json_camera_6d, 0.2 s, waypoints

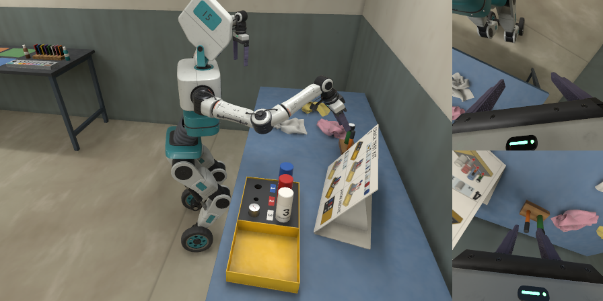R 548 -117 1424, 55 63 55, -18 -56 81, 49. L 90 -564 1923, 2 82 57, -42 -51 75, 128. Base. Camera 888, -1 -82 -57
{"right": {"position": [0.548, -0.117, 1.424], "rotation": [-0.816, 0.545, 0.194, -0.180, -0.558, 0.810], "gripper": 0.049}, "left": {"position": [0.090, -0.564, 1.923], "rotation": [-0.907, 0.252, -0.338, -0.421, -0.510, 0.750], "gripper": 0.128}, "base": [0.000, 0.000, 0.000]}

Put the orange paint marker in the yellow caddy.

{"right": {"position": [0.559, -0.119, 1.426], "rotation": [-0.815, 0.548, 0.191, -0.185, -0.557, 0.809], "gripper": 0.049}, "left": {"position": [0.090, -0.563, 1.923], "rotation": [-0.901, 0.256, -0.351, -0.435, -0.509, 0.743], "gripper": 0.128}, "base": [0.000, 0.000, 0.000]}
